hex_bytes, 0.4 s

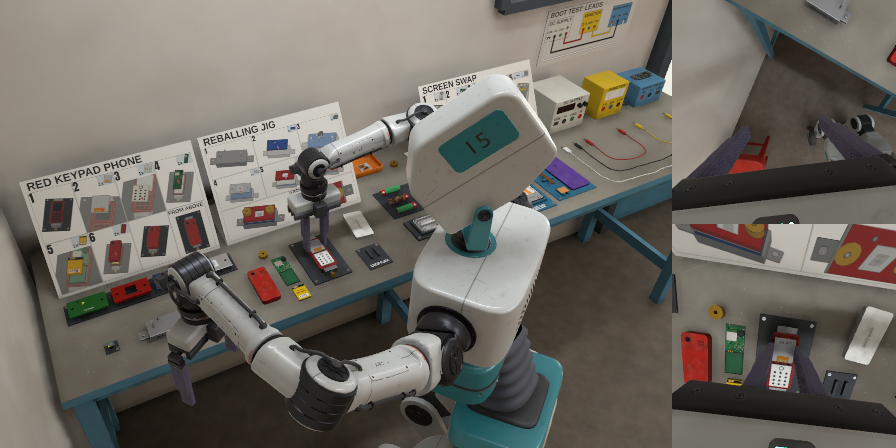R -50 1128 1248, 0 100 0, 89 0 46, 37. L -234 993 735, 0 100 0, 46 0 89, 128. Base. Camera 1166, 0 65 76, 100 -1 0

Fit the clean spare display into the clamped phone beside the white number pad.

7F280F7FC8068038089BB800800800800800800000800800800
